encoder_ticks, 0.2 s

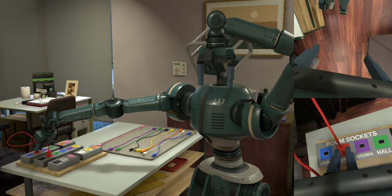R joints 82 50 -109 16 -96 52 51, 522 -758 76, 16 -58 -80, -96 -27 0, 14. L joints 163 37 -115 95 -33 109 -125, 301 183 472, 0 -1 -100, 0 100 -1, 110. Torso joints 428. Base. Camera 1267 925 633, -65 -74 -17, -75 67 -1
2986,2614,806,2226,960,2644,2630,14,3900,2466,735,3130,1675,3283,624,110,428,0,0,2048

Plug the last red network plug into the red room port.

2955,2568,810,2134,1012,2638,2572,0,3900,2465,735,3129,1676,3283,624,110,426,0,0,2048
